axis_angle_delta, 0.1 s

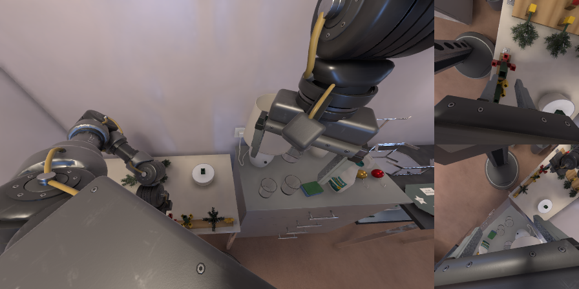R 317 -1 649, 0 0 -100, 0 100 0, 110. L 196 343 167, 0 0 -100, 85 52 0, 37. Base. Camera 119 38 868, 59 32 -74, 48 -88 0

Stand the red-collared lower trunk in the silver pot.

right position: 0.0 0.0 0.0
left position: -1.2 0.0 -2.6; rotation: -0.70 0.71 -0.08 0.1
